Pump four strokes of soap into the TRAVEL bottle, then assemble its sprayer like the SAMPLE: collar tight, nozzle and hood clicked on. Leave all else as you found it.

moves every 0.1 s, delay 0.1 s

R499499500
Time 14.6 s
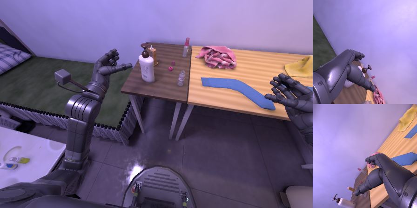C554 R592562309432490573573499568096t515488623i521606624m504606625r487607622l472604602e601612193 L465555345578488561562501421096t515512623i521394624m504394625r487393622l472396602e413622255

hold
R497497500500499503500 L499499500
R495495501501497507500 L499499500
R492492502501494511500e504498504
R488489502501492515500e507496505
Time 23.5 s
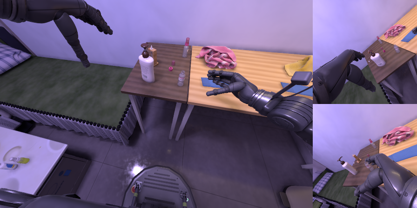C554 R549571325409526531532500595096t515488623i521606624m504606625r487607622l472604602e632571225 L458534325512595528462531413096t515512623i522395624m504394625r487407623l472401605e373513256

Lr502553450l507562471
Lr502526452l505541452
Lr501504473l502514462
Ll500500483
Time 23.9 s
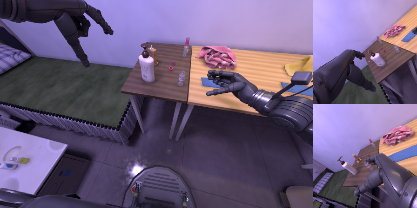C554 R549571325409526531532500595096t515488623i521606624m504606625r487607622l472604602e632571225 L458534325512595528462531413096t515512623i523394624m506394625r489460572l479462569e373513256

hold
Lr500500499l500499498
Ri501500500r500492501l500499501 Lr500500499l501499499
Ri502500500m501500500r500462496l502480507 Ll501499499
Ri502500500m502500500r502437471l505448498
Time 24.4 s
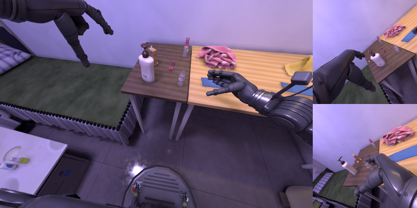C554 R549571325409526531532500595096t515488623i522605624m504606625r487601622l472603603e632571225 L458534325512595528462531413096t515512623i523394624m506394625r490460566l479461560e373513256

Rm502500500r502447450l507438471
Rr502474452l505459452
Rr501496473l502486462
Rl500500483
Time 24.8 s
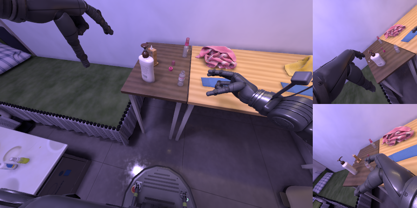C554 R549571325409526531532500595096t515488623i523606624m506606625r490540569l478538565e632571225 L458534325512595528462531413096t515512623i523394624m506394625r490460566l479461560e373513256

hold
Rr500500499l500501498 B504500500
Rr500500499l501501499 B515501500
Rl501501499 B530502500
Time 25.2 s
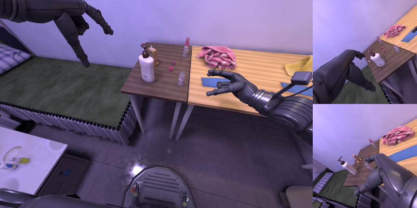C554 R549570325409526531532500595096t515488623i523606624m506606625r490540567l478539561e632571228 L458533325513595528462531413096t515512623i523394624m506394625r490460566l479461560e373513258

B543503500
B551504501
B553504501
B550504500
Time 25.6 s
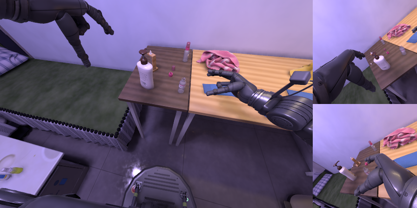C554 R549571325409526531532501595096t515488623i523606624m506606625r490540566l479539560e632571225 L458534325512595528462530413096t515512623i523394624m506394625r490460566l479461560e373512256

L499497496 B540503500
B527502500
B513500500
hold
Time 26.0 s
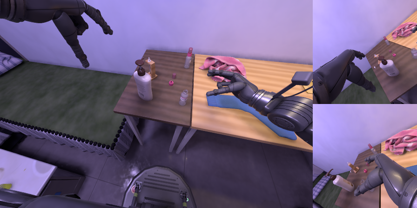C555 R549571324409526531532500595096t515488623i523606624m506606625r490540566l479539560e632570223 L458534324513595528462530413096t515512623i523394624m506394625r490460566l479461560e373513254

hold
hold
hold
hold
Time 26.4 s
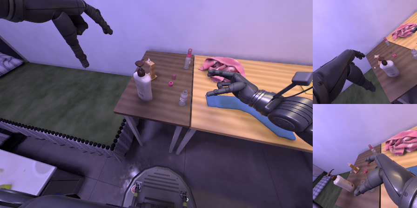C554 R549571325408526531532500595096t515488623i523606624m506606625r490540566l479539560e632571226 L458533325512595528462531413096t515512623i523394624m506394625r490460566l479461560e373513257

hold
hold
hold
hold
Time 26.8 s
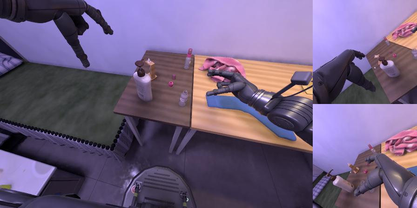C554 R549571325408526531532500595096t515488623i523606624m506606625r490540566l479539560e632571225 L458533325512595528462531413096t515512623i523394624m506394625r490460566l479461560e373513256

L498499500
L495498501500499500500
L492497501500498499500
L489497501501497498500e495505492
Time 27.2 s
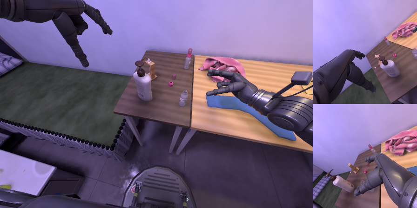C554 R549571325409526531532500595096t515488623i523606624m506606625r490540566l479539560e632571225 L457533325512595528463531413096t515512623i523394624m506394625r490460566l479461560e372514256

L485496501501497498500e494505488
L482496501501496498500e493508489
L480496502501495498500e492511490
L478496502501496497500e492514490
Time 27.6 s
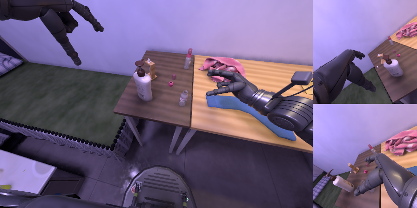C554 R549571325409526531532500595096t515488623i523606624m506606625r490540566l479539560e632571225 L449532326514594531469534411096t515512623i523394624m506394625r490460566l479461560e369518251

L476497501501496497500e491517489
L476498501500495496500e491518489
L477500501500496495500e492520490
L479501501500497495500e492523493
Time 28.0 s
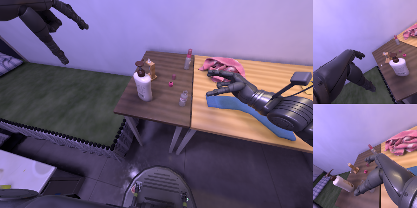C554 R549571325409526531532500595096t515488623i523606624m506606625r490540566l479539560e632571225 L440531327518593532476536410096t515512623i523394624m506394625r490460566l479461560e365526246

L481502501500498495500e493524496
L484503502500499495500e494525498
L488504502500500494500e496526502
L492506503499501494500e497527506
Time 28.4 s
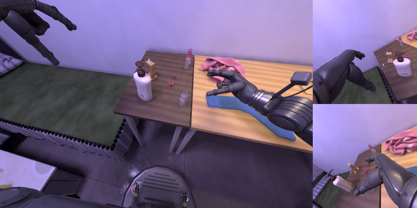C554 R549571325409526531532500595096t515488623i523606624m506606625r490540566l479539560e632571225 L432532328525591533482537409096t515512623i523394624m506394625r490460566l479461560e363538246

L497506504499503495500e499524510
L502506505500505496500e501524513
Re500500500 L508505505500506497500e503522517
L513505505500507498500e505518522
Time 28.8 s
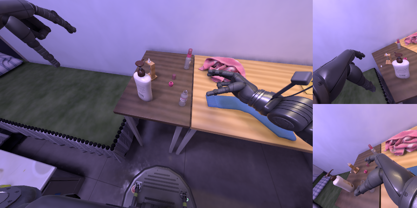C554 R549571325409526531532500595096t515488623i523606624m506606625r490540566l479539560e632571225 L433536330534589530479538410096t515512623i523394624m506394625r490460566l479461560e363548251

L519502505500509498500e507516526
L523502505500510499500e509513528
L525500504501510501500e510508528
L528499504502509502500e511504528
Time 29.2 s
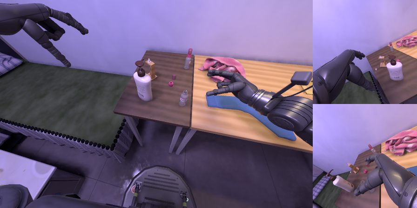C554 R549571325409526531532500595096t515488623i523606624m506606625r490540566l479539560e632571225 L441537332539589525468538413096t515512623i523394624m506394625r490460566l479461560e367554263

L530499505502509503500e513499529
L532501507501508504500e514496529
L533503509500506504500e516492529
L533503509500505504500e516490527
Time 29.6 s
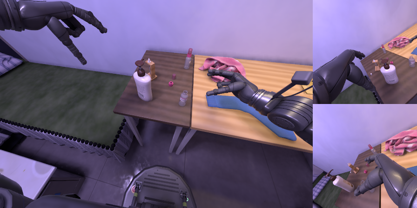C554 R549571325409526531532500595096t515488623i523606624m506606625r490540566l479539560e632571225 L456538335537591521454537419096t515512623i523394624m506394625r490460566l479461560e373553276

L531504507501504505500e517488525
L529503505502504506500e515488521
L526502504502503506500e514486518
L523502503502502506500e514485516
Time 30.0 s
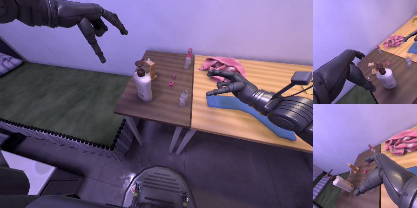C554 R549571325409526531532500595096t515488623i523606624m506606625r490540566l479539560e632571225 L469540338529593521446534423096t515512623i523394624m506394625r490460566l479461560e380547286

L519502503502502506500e512487513
L516501502502502505500e512488511
L513501501502501504500e509490508
L510500500502501504500e507491506
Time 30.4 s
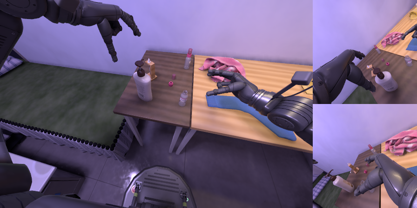C554 R549571325409526531532500595096t515488623i523606624m506606625r490540566l479539560e632571225 L475541340523595522442532425096t515512623i523394624m506394625r490460566l479461560e385542291

L507500500502501503500e505493504
L504499500
hold
hold
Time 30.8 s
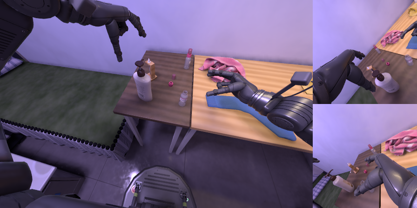C554 R549571325408526531532500595096t515488623i523606624m506606625r490540566l479539560e632571225 L478541340520595524440531426096t515512623i523394624m506394625r490460566l479461560e386540292

hold
hold
L500499499500500501500
Ri501498501 Li500502501
R500507499t500506501i500491501m500494500 L499506499t500494501i500509501m500506500
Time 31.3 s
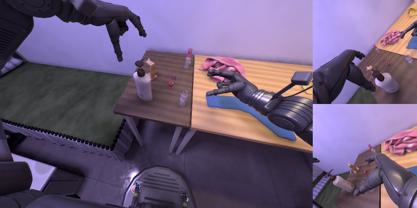C554 R549571325409526531532500595096t515488623i523605624m506606625r490540566l479539560e632571225 L478541340519595524440531426096t515512623i523395624m506394625r490460566l479461560e387539292

R501519499t500511501i500486501m500488500 L499516499t500489501i500514501m500512500
R500531499t500511501i500488500m500488500 L499521499500499500500t500489501i501512500m500512500
R500538499t500512500i500490500m500488500 L499520499t500488500i501510500m500512500
R497539499t500512500i500496500m500489500 L500513498t500488500i500511500m500512500
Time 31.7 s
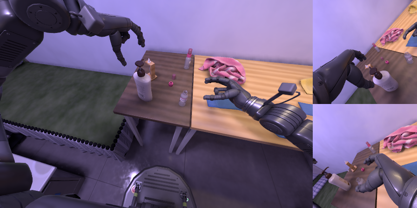C554 R549583325408526531532500595076t515501624i523590626m506593625r490540566l479539560e630576223 L478549340519595524441530426075t515499624i524410625m506407625r490460566l479461560e385543291

R494536500t500505500i500496500m500495500 L500505499t500488500i500512500m500512500
R488529503t500505500i500497500m500495500 Lt500487500i500511500m500512500
R483522505t500514499i500493500m500494499r500500499l500500499 L499499499t500489500i500512500m500512500
R481514506t500502500i500498500m500498500r500500499 Lt500490500i500505500m501512500
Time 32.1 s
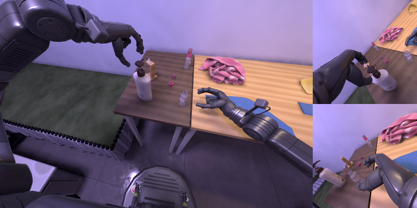C554 R545597326408525531532500595058t515511624i523584626m506584625r490540566l479539560e625588224 L478551340519595524441530425045t515484624i524425626m506423625r490460566l479461560e384544291

R480508505t501514499i500493499m500493499r500500499l500500499 Lt500491500i500506500m501505500
R486504504t500494501i500502500m500502501r500500501l500499500 Lt500497500i500504500m500505500
R494501501t500495500m500502500r500500501l500500501 Lt500497500
Lt500496499i500504499m500504499l500500499
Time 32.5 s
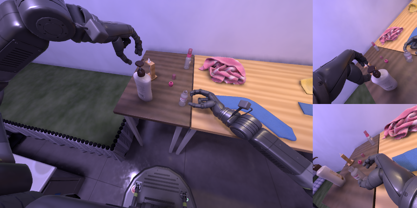C554 R539600328409526531532500595055t515513625i523583626m506583625r490540566l479539559e620595227 L478551340519595524441531426031t515477624i524431626m506431625r490460566l479461560e384544291

Lt501482496i499509498m500509497r500500497l500500498
Lt500497500i500501500m500501500r500500499l500501500
Lt500503501i500497501m500497501r500500501l500500501
R498499500 Ll500500501
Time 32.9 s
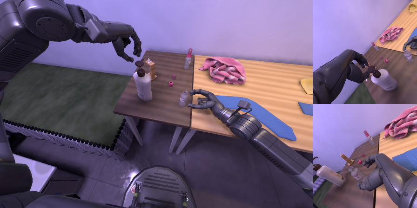C554 R539600328409526531532500595059t515510624i523584626m506584625r490540566l479539560e620595227 L478551340519595524441531426024t515472624i524433625m506433625r490460566l479461560e384544291

R491500503 Lr500500501
R484502505 Lt500502500
R483502505
R486501504
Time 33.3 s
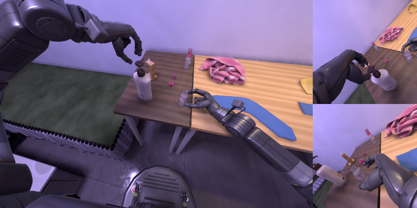C554 R533601331408526531532500595059t515510624i523584626m506584625r490540566l479539560e616600230 L478551340519595524441530425028t515475624i524432626m506432625r490460566l479461560e384544291

R492500501
hold
hold
hold
hold
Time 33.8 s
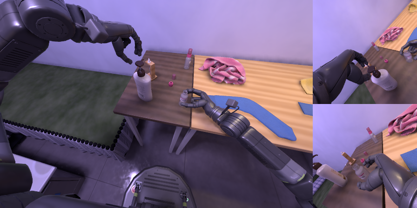C554 R531601331409526531532500595059t515510624i523584626m506584625r490540566l479539560e614602231 L478551340519595524441531426028t515475624i524432626m506432625r490460566l479461560e384544291

hold
R501499499
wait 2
Rt500502500
Rt500506500i500496500m500495500
hold
Rt500505500i500495500m500495500
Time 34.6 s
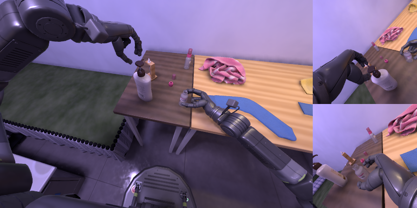C554 R532601331409526531532500595054t515513624i523582626m506582625r490540566l479539560e614602231 L478551340519595524441531426028t515475624i524432626m506432625r490460566l479461560e384544291

Rt500504500i500495500m500495500
Rt500504500i500495500m500495500
Ri500495500m500495500
Rt500503500i500495500m500495500
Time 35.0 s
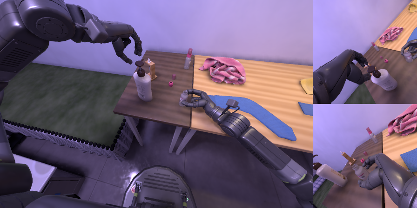C554 R532601331409526531532500595042t515518624i523575626m506575625r490540566l479539560e614602231 L478551340519595524441531426028t515475624i524432626m506432625r490460566l479461560e384544291

Rt500504500i500494500m500496500
Ri500494500m500496500
Rt500504500i500494500m500496500
Rt500499500i500499500m500496500
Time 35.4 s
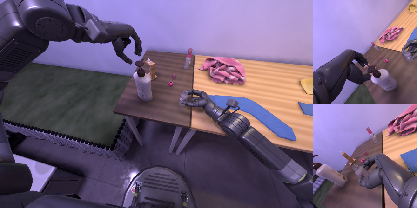C554 R532601331409526531532500595034t515521624i523570626m506570625r490540566l479539560e614602231 L478551340519595524441531426028t515475624i524432626m506432625r490460566l479461560e384544291

Rm500495500
Rt500509499i500495499m500498499r500500499l500500499
Rt501522495i499489497m500494497r500500497l500500497
Rt503532490i498484495m500489495l501500497
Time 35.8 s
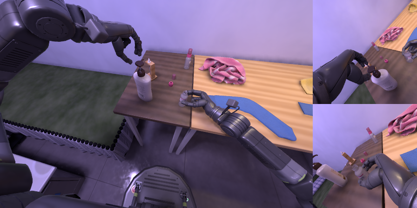C554 R532601331409526531532500595031t515522624i524568626m506568625r490540565l478539559e614602231 L478551340519595524441531426028t515475624i524432626m506432625r490460566l479461560e384544291

Rt503531490i498483495m500487495r500500497
R500493500t503531490i498482495m499486495r500500497l501501497
R499484500500499500500e505492508
R491477504501495498500r500500497l500500498e508483520
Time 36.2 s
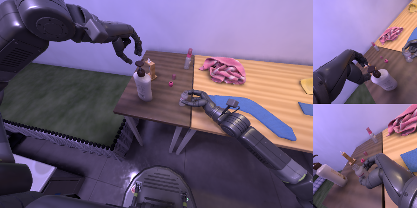C554 R532599331408526531532500595029t515524624i524567626m506568625r490540562l479540556e615600232 L478551340519595524441531426028t515475624i524432626m506432625r490460566l479461560e384544291

R481473509502490496500t504531489r500500497l500500498e508474535
R475471513503486494500e506466545
R471471515503483493500r500501497l500501498
R470473516503482494500
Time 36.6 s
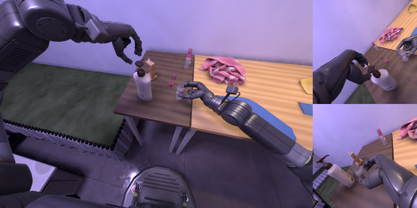C554 R521587336406532513512495599028t515524624i524567626m505567625r490540558l479540553e618587250 L478551340519595524441530425028t515475624i524432626m506432625r490460566l479461560e384544291

R469473517504482494500
R471477519504483493500r500501499l500501499
R471480522504483493500
R472486525503483493500
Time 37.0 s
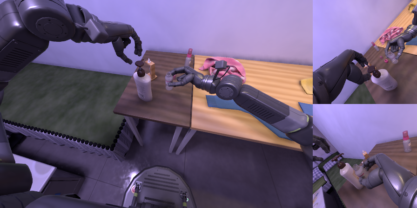C554 R510578343409540493489490599028t515524624i524567626m505567625r490541557l478541552e611573270 L478551340519595524441530426028t515475624i524432626m506432625r490460566l479461560e384544290

R474491528503483493500r499501499l500500499
R477498531504483494500
R479504534504483494500
R479507529503486495500
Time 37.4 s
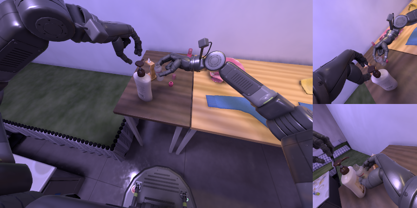C554 R498577357419551470459489590028t515524624i524567626m505567625r490542556l478542551e589573286 L478551340519595524441530425028t515475624i524432626m506432625r490460566l479461560e385544290

R477504516503489496500
R479501502502492496500
R484497491
R491497488
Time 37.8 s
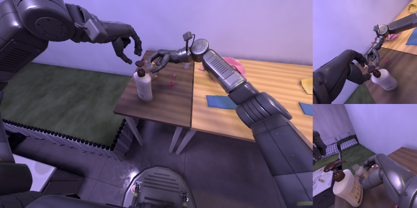C554 R490578360426555461447489584028t515524624i524567626m505567625r490542556l478542551e576570292 L478551339519595524441531425028t515475624i524432626m506432625r490460566l479461560e385544290

R497497493
hold
hold
hold
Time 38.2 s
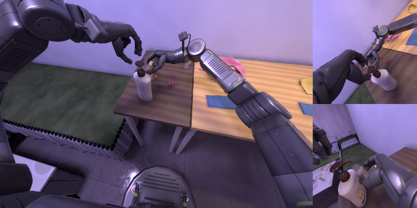C554 R488578358426555461447489584028t515524624i524567626m505567625r490542556l478542551e577571291 L478551340519595524441531426028t515475624i524432626m506432625r490460566l479461560e385544290

R501499498 L501505499
R502499498 L501513499
L501516499
L501515499
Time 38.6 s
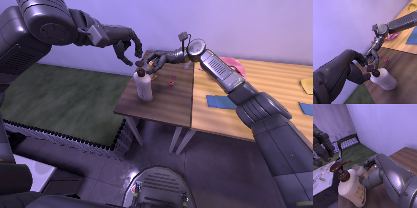C554 R488578358426555461447489584028t515524624i524567626m505567625r490542556l478542551e577571291 L478556340519595524441531425028t515475624i524432626m506431625r490460566l479461560e384546289

L501515499
L501514498
L501516498e497504497
L501518499
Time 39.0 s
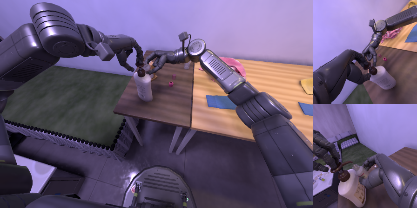C554 R488578358426555461447489584028t515524624i524567626m505567625r490542556l478542551e577571292 L478560340520595525441532426028t515475624i524432626m506431625r490460566l479461560e382548288

L501515499
hold
Ri497482494r500501500 Lm500502501
Li500501500
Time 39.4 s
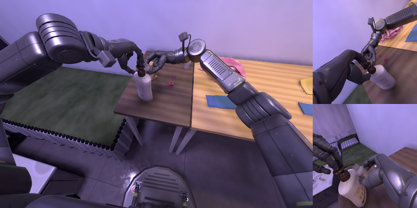C554 R488578358426555461447489584028t515524624i524567626m505567625r490542556l478542551e577571292 L478562340521594526441533426029t515475624i523431626m506431625r490460566l479461560e382549288

hold
hold
R501498499 Lm500502501
R502498499
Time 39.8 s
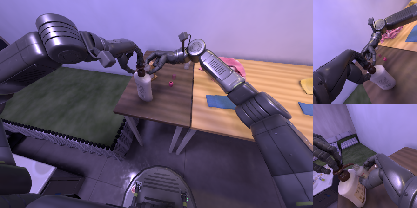C554 R488578358426555461447489584028t515524624i523567626m505567625r490543556l478542551e577571292 L478562340521594527441534426028t515475624i523432625m506431625r490460566l479461560e382549288

R502498500
hold
hold
Li501500499
